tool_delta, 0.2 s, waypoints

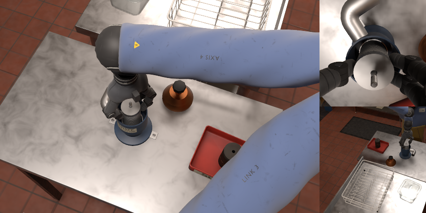R -66 909 443, 0 100 0, 83 0 56, 46, tips 0 -35 176, 15 33 178, -15 34 178. Camera 1918, 2 90 44, 100 -2 0

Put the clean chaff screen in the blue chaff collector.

R501500501500500500488t500499500
